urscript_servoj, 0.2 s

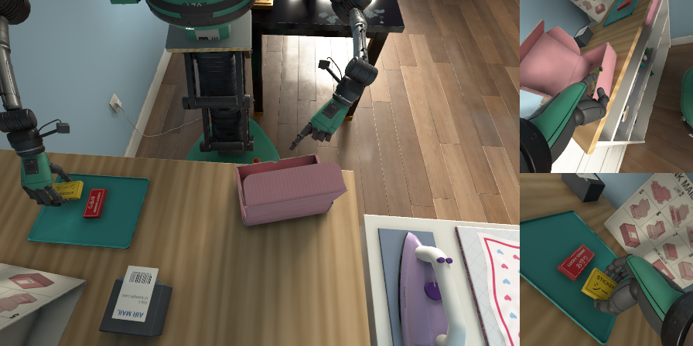R joints 66 77 -86 93 71 -30 18, 514 -410 846, 1 0 -100, 99 13 1, 50, tips 15 13 125, 21 78 125, 4 78 125, -13 78 122, -28 75 109. L joints -26 54 23 119 82 -64 -42, 362 337 877, 1 -2 -100, -68 74 -2, 0, tips 32 -83 88, 27 -144 97, 5 -40 64, -10 -37 59, -21 -38 54. Torso joints 293. Base. Camera 849 172 1551, -47 -1 -88, 1 100 -2
servoj([1.1516, 1.3493, -1.4957, 1.6250, 1.2320, -0.5305, 0.3100]) # right
rq_move(122) # right
set_thumb([0.015, 0.013, 0.125]) # right
set_index([0.021, 0.078, 0.125]) # right
set_middle([0.004, 0.078, 0.125]) # right
set_ring([-0.013, 0.078, 0.122]) # right
set_little([-0.028, 0.075, 0.109]) # right
servoj([-0.4561, 0.9397, 0.4074, 2.0692, 1.4344, -1.1246, -0.7268]) # left
rq_move(255) # left
set_thumb([0.032, -0.083, 0.088]) # left
set_index([0.027, -0.144, 0.097]) # left
set_middle([0.005, -0.040, 0.064]) # left
set_ring([-0.010, -0.037, 0.059]) # left
set_little([-0.021, -0.038, 0.054]) # left
set_torso([0.293])
set_base([0.000, 0.000, 0.0000])

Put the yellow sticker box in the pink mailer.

servoj([1.2002, 1.3975, -1.4450, 1.6993, 1.2722, -0.6298, 0.2866]) # right
rq_move(161) # right
set_thumb([0.016, 0.027, 0.122]) # right
set_index([0.021, 0.071, 0.124]) # right
set_middle([0.004, 0.074, 0.124]) # right
set_ring([-0.012, 0.076, 0.122]) # right
servoj([-0.4550, 0.9403, 0.4060, 2.0680, 1.4345, -1.1244, -0.7268]) # left
set_middle([0.006, -0.040, 0.064]) # left
set_ring([-0.011, -0.036, 0.059]) # left
set_base([0.000, 0.000, -0.0001])
